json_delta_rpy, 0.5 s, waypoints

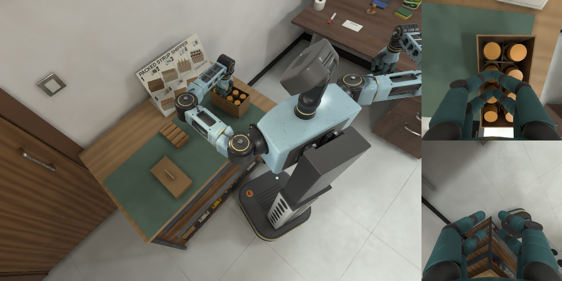R 188 -647 169, 0 0 -100, -95 32 0, 20, tips 19 -18 131, 19 18 131, -19 18 131, -19 -18 131. L 516 71 148, 13 5 -99, 38 -92 0, 0, tips 19 6 131, 19 -7 131, -19 -4 131, -19 9 131. Base. Camera -236 411 1148, 46 -12 -88, -46 -88 -12

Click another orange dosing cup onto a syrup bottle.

{"right": {"position": {"x": 0.4, "y": 0.2, "z": -0.2}, "rotation": {"roll": -0.1, "pitch": 0.1, "yaw": 0.0}, "index": {"index_x": 0.0, "index_y": 0.1, "index_z": -0.1}, "middle": {"middle_x": 0.0, "middle_y": 0.1, "middle_z": 0.0}, "ring": {"ring_x": 0.0, "ring_y": -0.1, "ring_z": -0.1}}, "left": {"position": {"x": -20.1, "y": -8.1, "z": -24.4}, "rotation": {"roll": -0.1, "pitch": 0.6, "yaw": 0.0}, "thumb": {"thumb_x": 0.0, "thumb_y": -3.1, "thumb_z": -1.5}, "index": {"index_x": 0.0, "index_y": 5.5, "index_z": -2.8}, "middle": {"middle_x": 0.0, "middle_y": 3.0, "middle_z": -2.0}, "ring": {"ring_x": 0.0, "ring_y": -4.5, "ring_z": -1.5}}, "base": {"forward": 0.3, "left": -0.1, "turn_left": 0.0}}
